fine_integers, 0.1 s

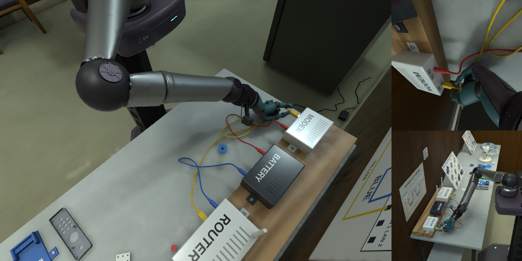R 570 162 60, 73 69 0, 0 0 -100, 11, tips 15 28 124, 15 65 125, 6 43 72, -10 40 64, -22 40 57. Base. Camera 621 -338 621, -38 37 -85, 77 63 -7
57046,16231,6039,-14764,6391,-6358,1072,1475,2838,12407,1509,6521,12540,620,4301,7227,-1019,4009,6415,-2178,3970,5735,0,0,0

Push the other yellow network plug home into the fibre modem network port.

57033,16217,6057,-14761,6395,-6354,1005,1446,2838,12406,1499,6489,12485,663,4331,7348,-1019,4009,6616,-2078,3867,5965,-3,-13,1
